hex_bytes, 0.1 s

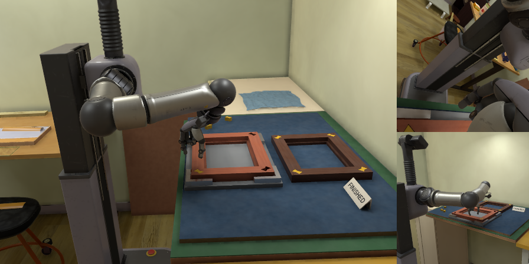R -33 412 880, 1 100 -5, -78 4 63, 27, tips 12 12 104, 13 66 106, 5 37 62, -8 33 56. Base. Camera 493, -2 37 93, 100 4 0

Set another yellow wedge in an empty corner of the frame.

6F48707F28077E96FFAA8800800800800800800800800800800800800800800800
